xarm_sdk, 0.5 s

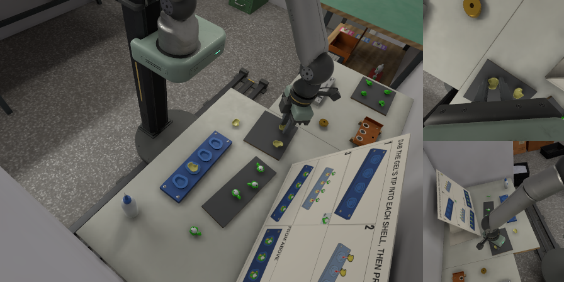R 533 -78 23, 0 0 -100, 67 -74 0, 23. Base. Camera 601 -662 636, -28 52 -81, 80 59 10
arm.set_servo_cartesian([533.0, -77.9, 23.5, -179.9, 0.3, 42.3])
arm.set_gripper_position(174)
base.move(0.0, 0.0, 0.0)

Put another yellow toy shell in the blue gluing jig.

arm.set_servo_cartesian([518.9, -98.5, 60.0, -180.0, 0.2, 39.7])
arm.set_gripper_position(150)
